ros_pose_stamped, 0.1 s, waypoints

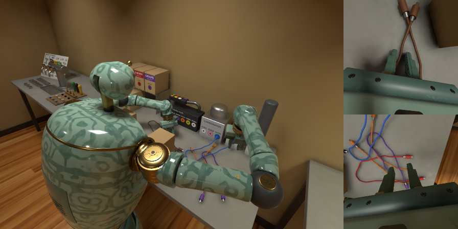R 496 -389 203, 24 8 -97, 35 -94 1, 29. L 537 9 23, -24 -43 -87, -87 48 0, 19. Base. Camera -185 -503 732, 70 50 -51, 60 -80 4
right_pose: {position: {x: 0.4957, y: -0.3894, z: 0.2031}, orientation: {x: -0.977, y: -0.175, z: -0.124, w: 0.017}}
right_gripper: {position: 0.0285}
left_pose: {position: {x: 0.5371, y: 0.0086, z: 0.0232}, orientation: {x: 0.491, y: -0.833, z: 0.129, w: 0.222}}
left_gripper: {position: 0.0189}
base: {forward: 0.0000, left: 0.0000, turn_left: 0.000}

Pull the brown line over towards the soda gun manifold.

right_pose: {position: {x: 0.4958, y: -0.3892, z: 0.2023}, orientation: {x: -0.977, y: -0.172, z: -0.126, w: 0.020}}
left_pose: {position: {x: 0.5350, y: 0.0052, z: 0.0166}, orientation: {x: 0.492, y: -0.833, z: 0.129, w: 0.220}}
left_gripper: {position: 0.0183}
base: {forward: 0.0000, left: 0.0002, turn_left: 0.000}
